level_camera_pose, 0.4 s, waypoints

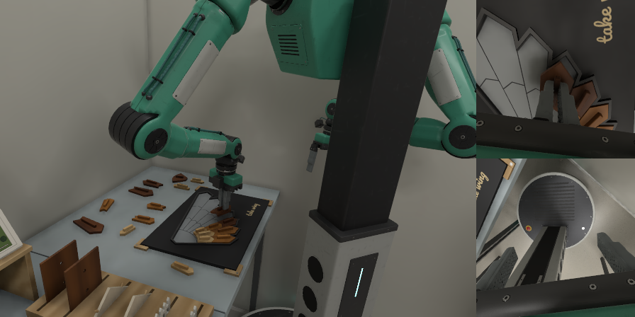R 322 382 996, -13 99 -8, 86 16 48, 110. L -14 507 920, 0 100 -1, 75 0 -67, 7. Base. Camera 561, 2 34 94, 100 -7 0
R580595499487599492586516548110 L496627480500600499575500433007 B500500500

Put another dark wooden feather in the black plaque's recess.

L497628479500600499575500433006
